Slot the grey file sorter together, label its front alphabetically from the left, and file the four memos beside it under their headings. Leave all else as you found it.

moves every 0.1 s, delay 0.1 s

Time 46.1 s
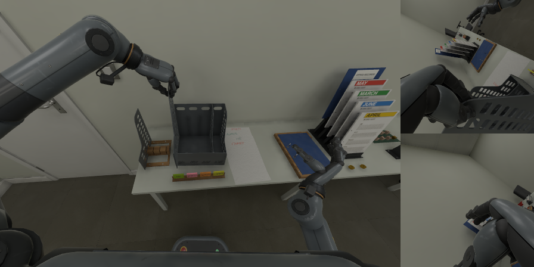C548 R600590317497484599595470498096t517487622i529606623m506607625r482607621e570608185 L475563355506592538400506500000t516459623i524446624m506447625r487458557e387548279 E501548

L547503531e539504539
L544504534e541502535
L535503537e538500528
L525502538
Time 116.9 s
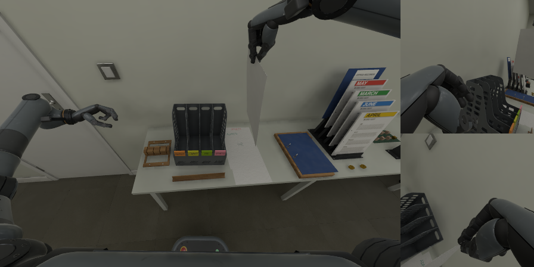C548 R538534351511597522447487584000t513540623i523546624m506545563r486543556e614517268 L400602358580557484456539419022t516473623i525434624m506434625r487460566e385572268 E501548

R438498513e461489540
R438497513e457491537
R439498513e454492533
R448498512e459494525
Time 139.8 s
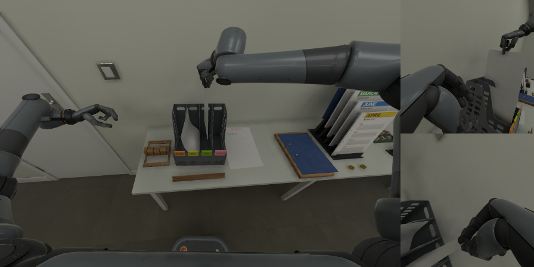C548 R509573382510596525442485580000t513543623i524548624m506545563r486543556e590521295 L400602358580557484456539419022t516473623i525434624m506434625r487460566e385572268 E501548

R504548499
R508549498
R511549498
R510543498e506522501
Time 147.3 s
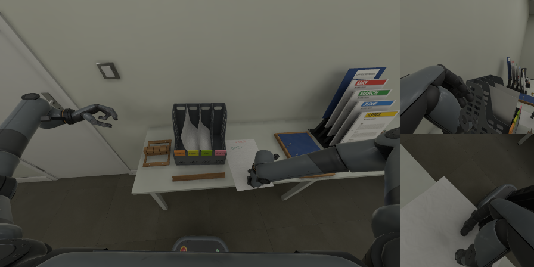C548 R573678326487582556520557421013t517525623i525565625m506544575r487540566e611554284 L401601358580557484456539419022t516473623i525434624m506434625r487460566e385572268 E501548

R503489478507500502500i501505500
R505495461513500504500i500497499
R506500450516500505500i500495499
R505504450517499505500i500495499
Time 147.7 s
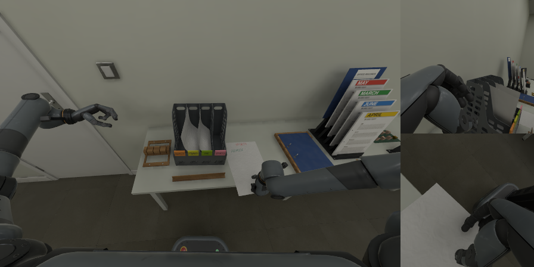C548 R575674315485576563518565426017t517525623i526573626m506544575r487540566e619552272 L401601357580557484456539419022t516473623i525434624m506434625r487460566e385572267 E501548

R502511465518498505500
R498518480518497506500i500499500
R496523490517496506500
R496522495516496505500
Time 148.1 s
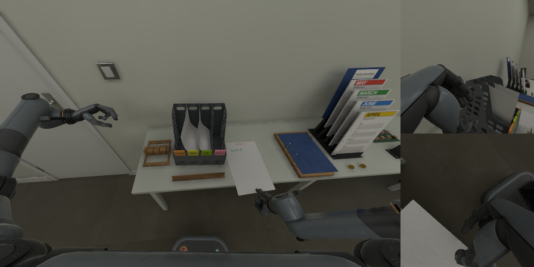C548 R575678302479556580515583446015t517525623i525568625m506544575r487540566e626561255 L400601358580557484456539419022t516473623i525434624m506434625r487460566e384572268 E501548

R497514507512498504500
R497505518508499503500
R497500522505500501500
R498499518
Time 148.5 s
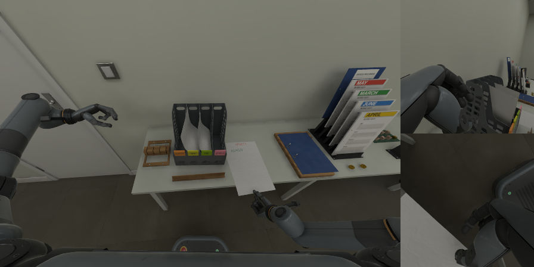C548 R573683305473539588511592463015t517525623i525568625m506544575r487540566e625571250 L400601358580557484456539419022t516473623i525434624m506434625r487460566e384572268 E501548

R499499511500500500500
hold
hold
hold
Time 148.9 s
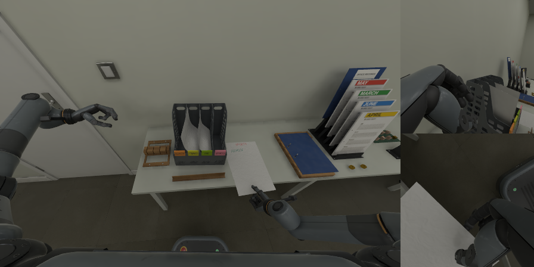C548 R573683310473538589511593464015t517525623i525568625m506544575r487540566e625571251 L400601358580557484456539419022t516473623i525434624m506434625r487460566e385572268 E501548

R504500499500499500500t500502500i500498500
R509500499500498500500t500504500i500496500
R511500499500498500500t500504500i500495500
R509500499500498500500t500504500i500495500
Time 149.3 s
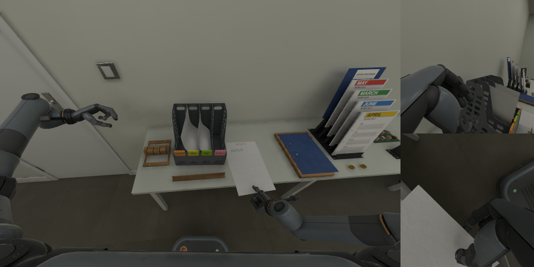C548 R575683309472538588512593464012t517526623i525567625m506544575r487540566e625571250 L400601358580557484456539419022t516473623i525434624m506434625r487460566e385572268 E501548

R506500499t500503500i500495500
Rt500504500i500495500
Rt500504500i500495500
Rt500504500i500495500
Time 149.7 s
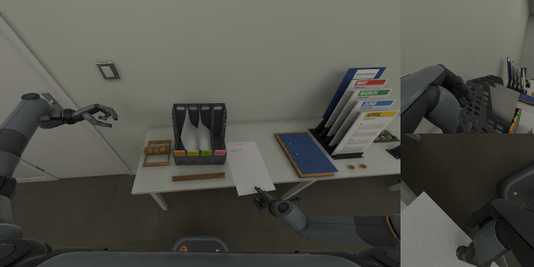C548 R577683309470537588512593465005t517531623i525560625m506544575r487540566e626570249 L400601358580557484456539419022t516473623i525434624m506434625r487460566e384572268 E501548

Rt500504500i500495500
Rt500504500i500495500
Rt500504500i500494500
Rt500504500i500494499
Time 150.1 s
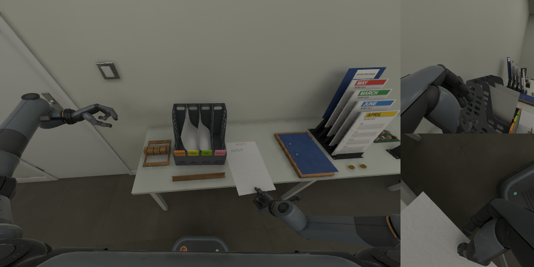C548 R577683309471537588512593465000t517536623i524554625m506544575r487540566e626570249 L400601358580557484456539419022t516473623i525434624m506434625r487460566e384572268 E501548

Rt500504500i500494498
Rt500505500
Rt500506500
Rt500504499i500498500
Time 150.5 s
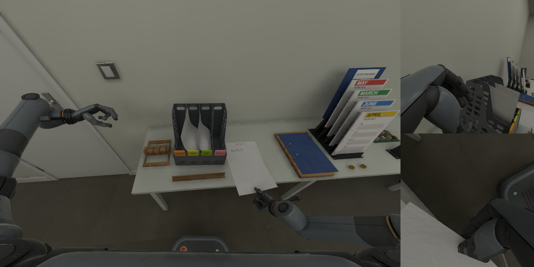C548 R577683309471537588512593465000t517538624i524551625m506544575r487540566e626570249 L400601358580557484456539419022t516473623i525434624m506434625r487460566e385572268 E501548

Rt501509497i499492497m500500499r500500499
Rt502514495i499486495m500500497r500500497
Rt502516494i499485493
Ri499485494m500500497r500500497
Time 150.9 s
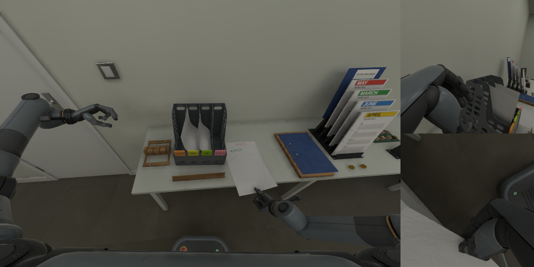C548 R577683309471537588512593465000t516539624i524551625m506544574r487540565e626570249 L400601358580557484456539419022t516473623i525434624m506434625r487460566e384572268 E501548

Rm500500497r500500497
R500494501497500499500m500500497r500500497
R501486502491500497500i499486494m500500497r500500497
R502478505486500495500t504515495m500500497r500500497
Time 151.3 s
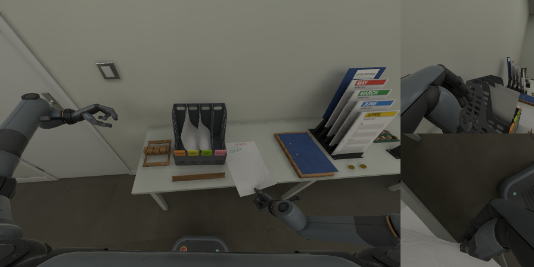C548 R577682309471539587513592463000t514541623i524549624m506544570r487540561e626568250 L400601358580557484456539419022t516473623i525434624m506434625r487460566e384572268 E501548

R502472507483500494500m500500497
R502468508482500493500m500500497r500501498
R502462511482500493500m500500497
R502457515483500494500m500501498r500501499
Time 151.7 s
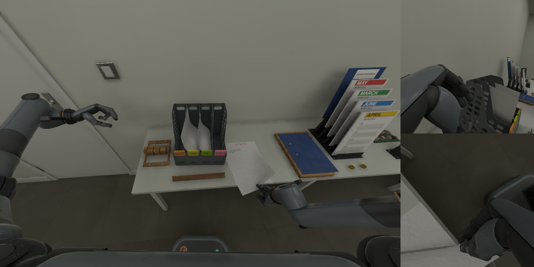C548 R578671311475560576520580443000t514541624i524549624m506544566r487541558e625552260 L400601358580557484456539419022t516473623i525434624m506434625r487460566e384572268 E501548

R501453518484501494500r500501499
R500450520483501493500r500501499e493471507
R499447521483502494500r500501499e496482502
R499443520483507497500i499487494e496482501
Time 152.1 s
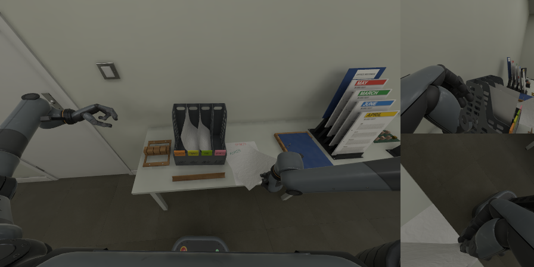C548 R579653317481579559525562426000t514540624i524548624m506545564r487542557e622535265 L400601358580557484456539419022t516473623i525434624m506434625r487460566e385572268 E501548

R499441521484514500500
R498444518488521504500
R498451515492526507500
R500458511495528509500
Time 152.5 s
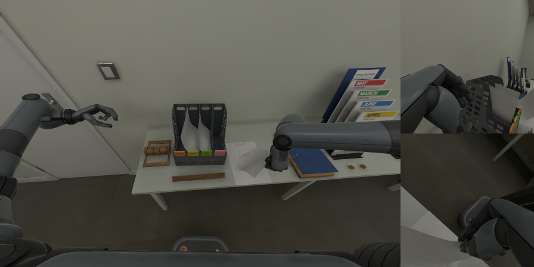C548 R578629324488590543510544411000t514541624i524548624m506545564r486543556e620528265 L400602358580557484456539419022t516473623i525434624m506434625r487460566e385572268 E501548

R500463509496529509500
R501467508497529509500
R500468508498529509500
R500468507498529509500
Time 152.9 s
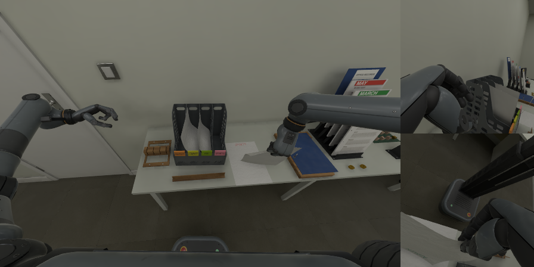C548 R578613328494591540467536413000t514541624i524548624m506545564r486543556e621525259 L400601358580557484456539419022t516473623i525434624m506434625r487460566e385572268 E501548

R499468507498528509500
R499468507499528509500
R498467507499529509500
R497467507499529510500
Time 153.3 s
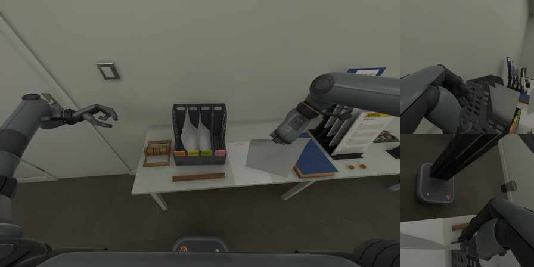C548 R577599331499592539429527435000t514541624i524548624m506545564r486543556e623524252 L400602358580557484456539419022t516473623i525434624m506434625r487460566e385572268 E501548

R495466507499528510500
R493465508499528509500
R491464508499528509500t504515495
R490463509500528509500
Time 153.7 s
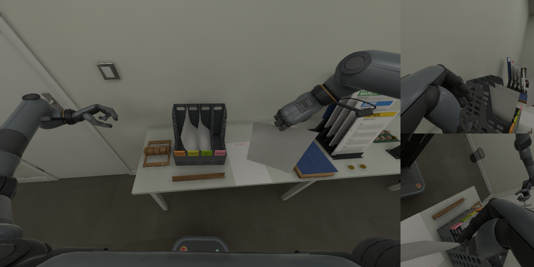C548 R575584334503593537406515470000t514541624i524549624m506545564r486543556e624523245 L400601358580557484456539419022t516473623i525434624m506434625r487460566e385572268 E501548

R488462509500529509500
R485461509500529509500
R484460510500529509500
R482460510500529509500
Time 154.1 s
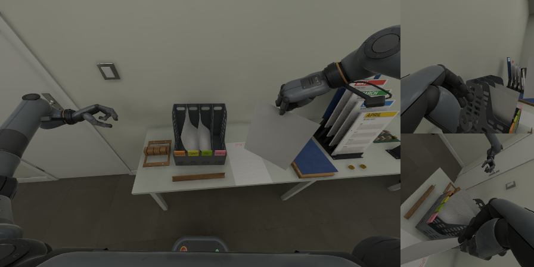C548 R571568338507594534401502512000t514541624i524549624m506545564r486543556e624523240 L400601358580557484456539419022t516473623i525434624m506434625r487460566e385572268 E501548

R481459510501529508500
R480459510501529508500
R477459511500529509500
R468460512500527509500e492484522
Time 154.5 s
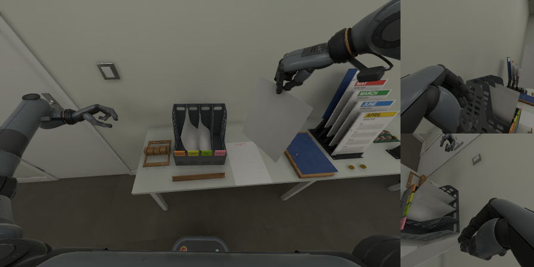C548 R563551342510595531415492553000t514542623i524549624m506545564r486543556e624522241 L400601358580557484456539419022t516473623i525434624m506434625r487460566e385572268 E501548

R458464514501525508500e486477530
R448474514501518505500
R441485513500510503500
R438492513500504502500
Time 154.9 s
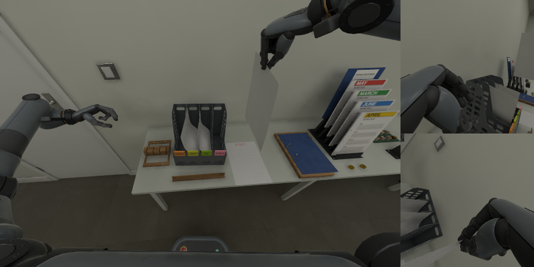C548 R546536347511596527440484578000t514542623i524549624m506545564r486543556e618513253 L400602358580558484456539419022t516473623i525434624m506434625r487460566e384572268 E501548

R438497512
R439498511e464481537
R439498511501500501500e459481534
R438498511e456484532
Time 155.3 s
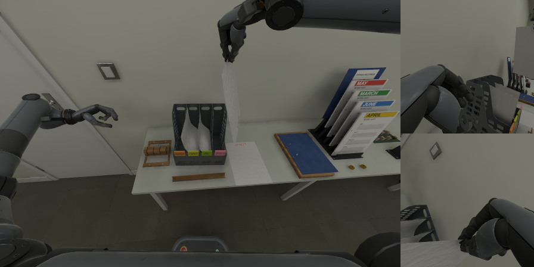C548 R520534352511596526443484581000t514542623i524549624m506545564r486543556e604504271 L400602358580558484456539419022t516473623i525434624m506434625r487460566e385572268 E501548

R438498511e452488531
R438498511e450491527
R440498511e448494523
R449498510e454497517
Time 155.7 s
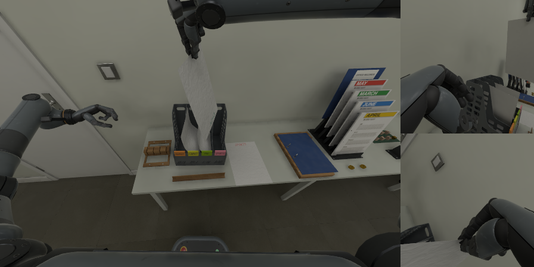C548 R493533357511596527444484581000t514542623i524549624m506545564r486543556e583498285 L400602358580558484456539419022t516473623i525434624m506434625r487460566e385572268 E501548

R460499507e463499512
R475499505
R486499503
R495499501
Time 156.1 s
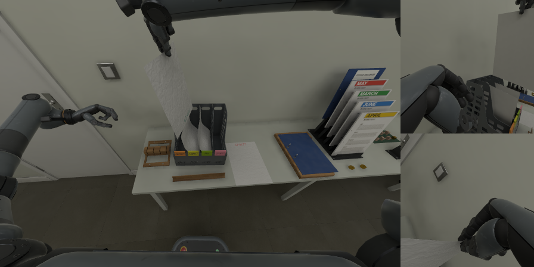C548 R475532361511596527443484581000t514542623i524549624m506545564r486543556e567498290 L401602358580557484456539419022t516473623i525434624m506434625r487460566e385572268 E501548

hold
hold
hold
R500500500
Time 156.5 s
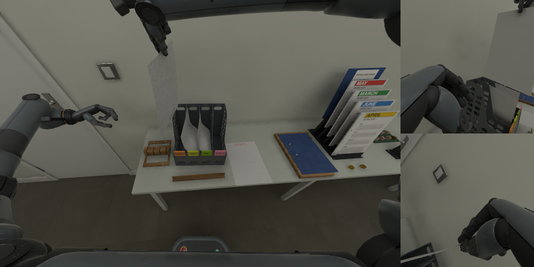C548 R473532361510596527443483581000t514542623i524549624m506545564r486543556e565498291 L400602358580557484456539419022t516473623i525434624m506434625r487460566e385572268 E501548

hold
hold
hold
hold
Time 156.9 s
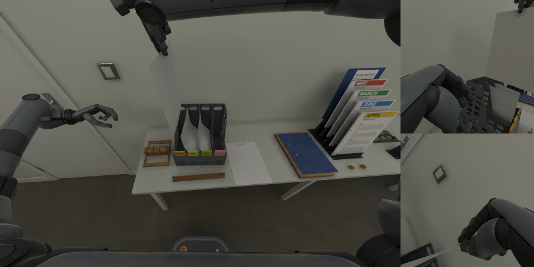C548 R473532361510596527443483581000t514542623i524549624m506545564r486543556e565498291 L400602358580557484456539419022t516473623i525434624m506434625r487460566e385572268 E501548

hold
hold
hold
hold
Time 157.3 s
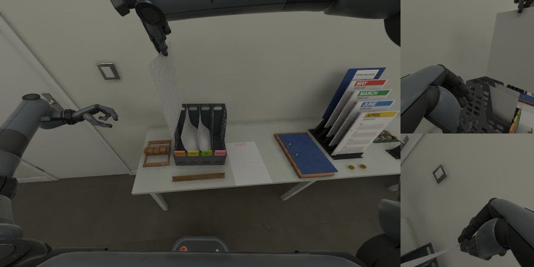C548 R473532361510596527443483581000t514542623i524549624m506545564r486543556e565498291 L400602358580557484456539419022t516473623i525434624m506434625r487460566e385572268 E501548

hold
hold
hold
R499502502499498500500
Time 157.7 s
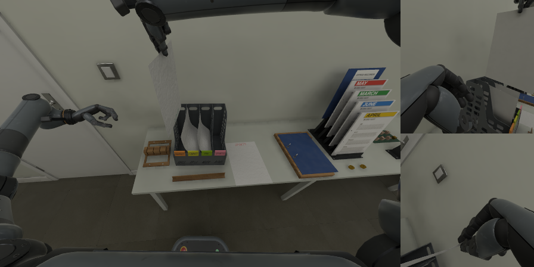C548 R473532361510596527443483581000t514542623i524549624m506545564r486543556e565498291 L400602358580557484456539419022t516473623i525434624m506434625r487460566e385572268 E501548

R497506505499495500500
R495515512498492500500
R494524518498490500500
R496532522499493501500
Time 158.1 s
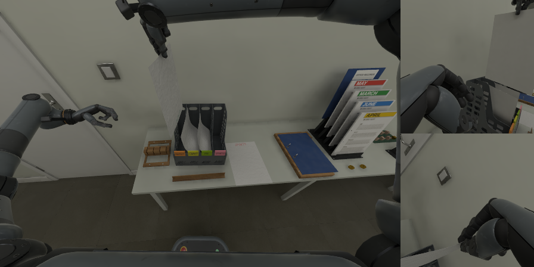C548 R472535364509596526438485577000t514542623i524549624m506545564r486543556e564500293 L400602358580557484456539419022t516473623i525434624m506434625r487460566e385572268 E501548

R499536524e495515511
R500537524
R500536522500500500500
R501539518
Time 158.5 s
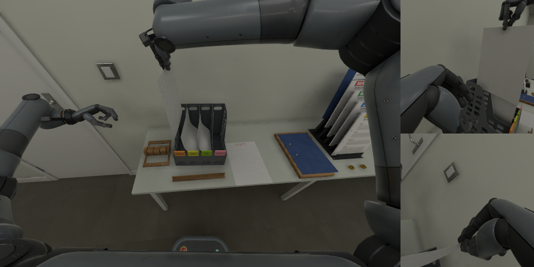C548 R470550374506596526433485573000t514542623i524549624m506545564r486543556e562508298 L400602358580557484456539419022t516473623i525434624m506434625r487460566e385572268 E501548

R502542513500499500500
R503545507501498500500e503517508
R504546502501498500500e505517507
R505546498500497500500e507520507
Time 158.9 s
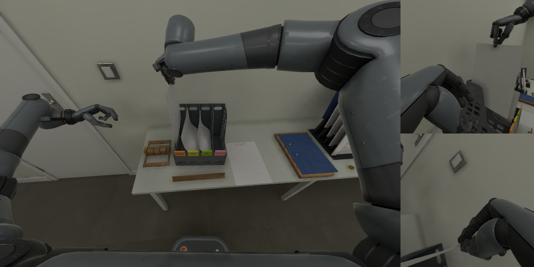C548 R471568380506596526432485572000t514542623i524549624m506545564r486543556e562516302 L400602358580557484456539419022t516473623i525434624m506434625r487460566e385572268 E501548

R507546498e508521506
R510546499500499501500e510520505
R513546499
R513544498
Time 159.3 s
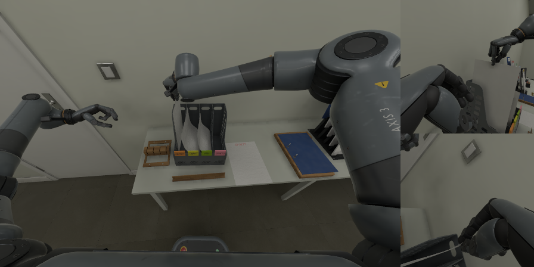C548 R474588380506596526431485570000t514542623i524549624m506545564r486543556e565525305 L400602358580557484456539419022t516473623i525434624m506434625r487460566e385572268 E501548

R511540498
R507533498
R503527499
R500519499
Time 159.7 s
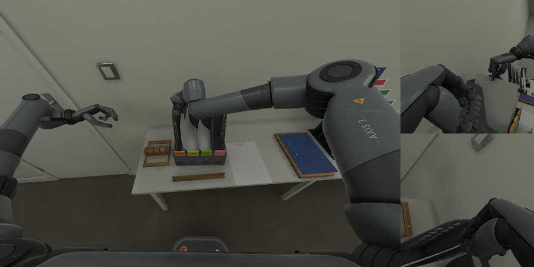C548 R478605379505596526431485570000t514542623i524548624m506545564r486543556e568535307 L400602358580557484456539419022t516473623i525434624m506434625r487460566e385572268 E501548

R500512499e498505501
R500505499
R501501500
hold
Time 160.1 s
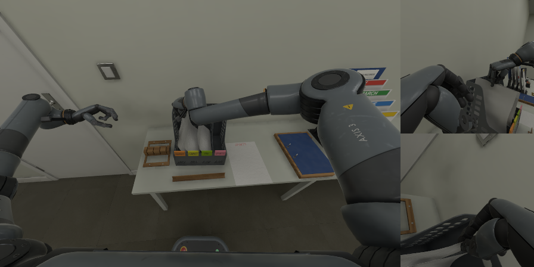C548 R479611379505596526431485570000t514542623i524548624m506545564r486543556e568539308 L400602358580557484456539419022t516473623i525434624m506434625r487460566e385572268 E501548

hold
R500500500
hold
hold
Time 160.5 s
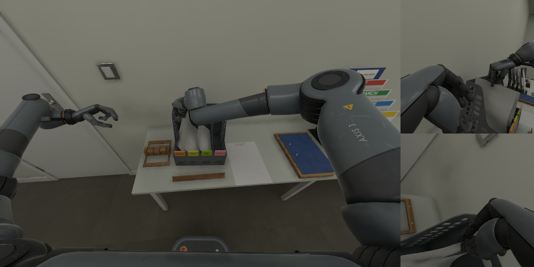C548 R479611379505596526431485570000t514542623i524548624m506545564r486543556e568539308 L400602358580557484456539419022t516473623i525434624m506434625r487460566e385572268 E501548

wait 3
R500499500
Rt504507497i499494497m500499502r500499502
Rt504493500i501509501m500500506r500499505
R500499499t503484500i502520502m500498508r500498509
R500498499t504482501i502520501m500499508r500498508
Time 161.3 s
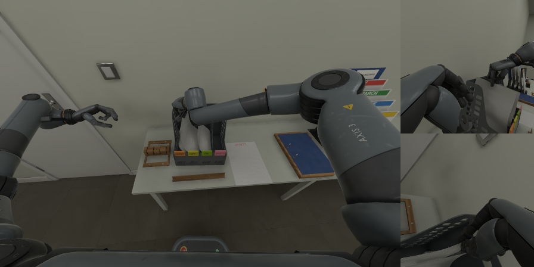C548 R479611379505596526431485570000t514541623i524550624m506544566r487542558e568539308 L400602358580557484456539419022t516473623i525434624m506434625r487460566e385572268 E501548

R500494499t501488500r500499505
R500481497t500495500i500504499m500501503
R501468494500499499500t500499500
R509464491501495498500i500499500
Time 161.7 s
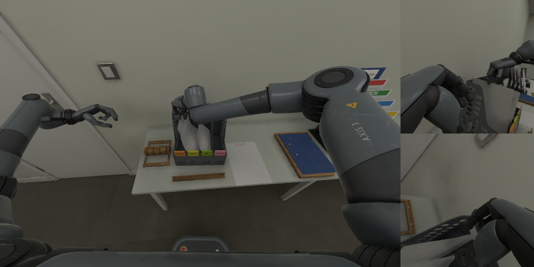C548 R479607378505596526431485570015t517524623i526569625m506543574r487540566e569536307 L400602358580557484456539419022t516473623i525434624m506434625r487460566e385572268 E501548

R522467489501490496500
R540480487501482492500e530468482
R554492486502476489500e534466476
R558498486502475489500e532469474
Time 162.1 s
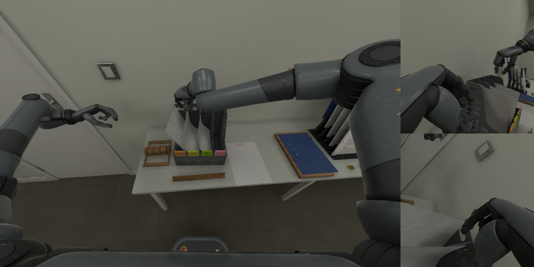C548 R488594374507596529420489559015t517524624i525568625m506544575r487540566e578524302 L401602358580557484456539419022t516473623i525434624m506434625r487460566e385572268 E501548

R555498486502476489500e527474474
R554501485502476489500e528486476
R555505482502475488500
R556511479501474488500
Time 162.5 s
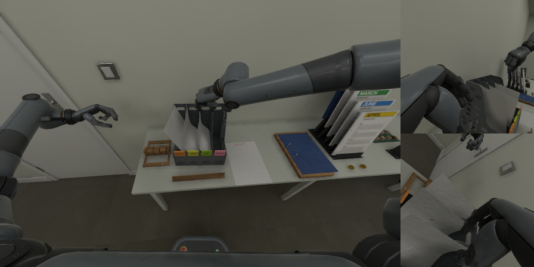C548 R511593368510593536403501526015t517524624i525568625m506544575r487540566e591514291 L400601358580557484456539419022t516473623i525434624m506434625r487460566e385572268 E501548

R557519476501474488500
R555525473501474488500e531516477
R552529471502475488500e526512477
R549531470502475488500
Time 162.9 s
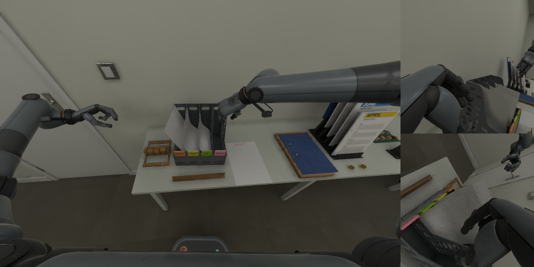C548 R534600358510590543402517488015t517524624i525568625m506544575r487540566e607520281 L400601358580557484456539419022t516473623i525434624m506434625r487460566e384572268 E501548

R548532470501476488500
R548532470501476489500
R549533470501476489500
R549533471502475488500e512506479
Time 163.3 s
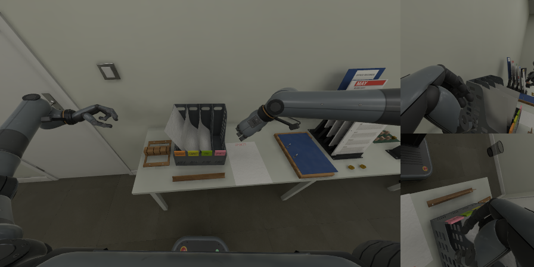C548 R555613345507587550417533455015t517524624i525568625m506544575r487540566e617525270 L400602358580557484456539419022t516473623i525434624m506434625r487460566e385572268 E501548

R545534472502474488500
R536535476502474488500
R525538481502474488500
R513539489502473487500
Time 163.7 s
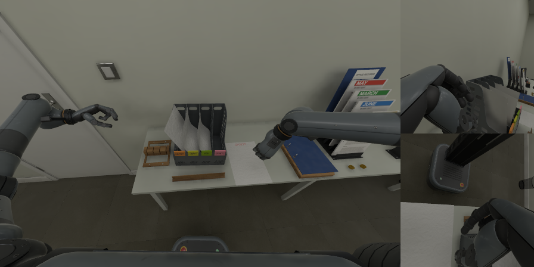C548 R573627334501584554446546430015t517524624i525568625m506544575r487540566e621528263 L400601358580557484456539419022t516473623i525434624m506434625r487460566e385572268 E501548

R503541495502472487500
R496541498502473488500e488514530
R492542500503473488500e486515531
R492543502503476490500e484520531
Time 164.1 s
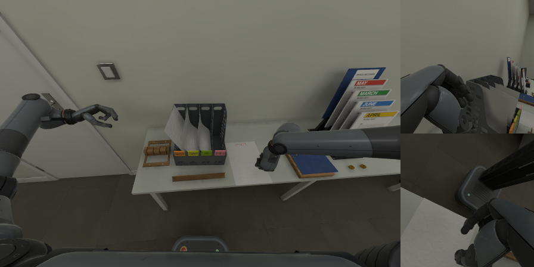C548 R576645331494583556487555417015t517524624i525568625m506544575r487540566e618534271 L400601358580558484456539419022t516473623i525434624m506434625r487460566e384572268 E501548

R493545503502481492500
R496545505501488495500
R498543506501495498500
R499534507
